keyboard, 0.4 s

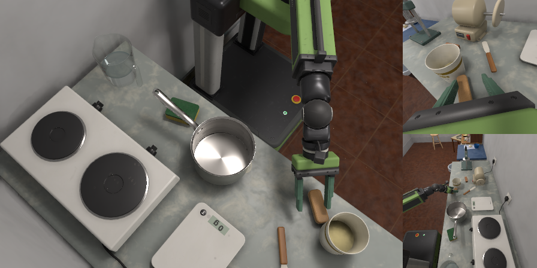R 298 970 203, 6 67 -74, -100 0 -9, 66. Camera 1852, -1 92 39, 100 1 0

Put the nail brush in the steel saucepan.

> d14 f4 i1 q3 j1
